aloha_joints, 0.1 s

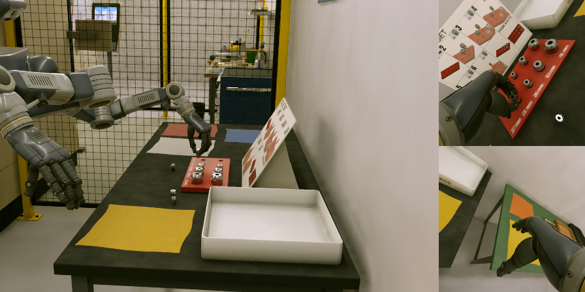R joints -19 106 69 122 -77 -98 -85, 360 -393 213, 0 0 -100, 96 -28 0, 96, tips 15 -12 123, 21 106 124, 4 106 125, -13 107 122, -28 104 102. L joints 65 68 -61 69 78 -75 -32, 562 418 78, 0 -1 -100, -90 44 0, 11, tips 15 -33 124, 24 -61 125, 6 -58 125, -10 -43 55, -22 -41 51. Torso joints 537. Base. Camera 721 -1202 554, -5 96 -27, 100 6 2
[1.135, 1.194, -1.062, 1.208, 1.360, -1.315, -0.558, 0.12, 0.015, -0.033, 0.124, 0.024, -0.061, 0.125, 0.006, -0.058, 0.125, -0.010, -0.043, 0.055, -0.022, -0.041, 0.051, -0.334, 1.842, 1.200, 2.122, -1.341, -1.705, -1.487, 1.00, 0.015, -0.012, 0.123, 0.021, 0.106, 0.124, 0.004, 0.106, 0.125, -0.013, 0.107, 0.122, -0.028, 0.104, 0.102, 0.537, 0.000, 0.000, 0.000]

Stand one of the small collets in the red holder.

[1.099, 1.185, -1.059, 1.136, 1.350, -1.282, -0.603, 0.00, 0.016, -0.045, 0.121, 0.023, -0.054, 0.123, 0.006, -0.053, 0.123, -0.010, -0.043, 0.055, -0.022, -0.041, 0.051, -0.333, 1.843, 1.199, 2.123, -1.342, -1.706, -1.489, 1.00, 0.015, -0.012, 0.123, 0.021, 0.106, 0.124, 0.004, 0.106, 0.125, -0.013, 0.107, 0.122, -0.028, 0.104, 0.102, 0.537, 0.000, 0.000, 0.000]
